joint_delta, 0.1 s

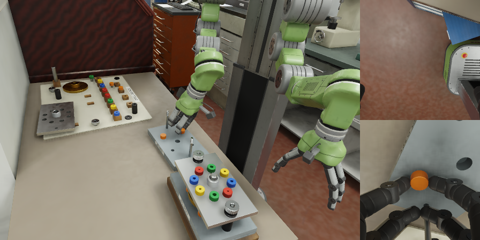R joints -45 -2 69 36 101 147 142, 437 56 44, 10 -33 -94, 95 30 0, 17, tips 19 -17 146, 18 17 147, -18 7 144, -18 -7 144. L joints 44 -24 81 57 115 154 161, 358 467 72, 0 0 -100, 0 -100 0, 126, tips 18 74 147, 18 -74 147, -18 -74 147, -18 74 147. Torso joints 736. Base. Camera 914 590 520, -57 -63 -53, -77 64 7

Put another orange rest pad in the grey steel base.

R500499503499498502498504t500496500i500504500m500505500r500495500 B500500500
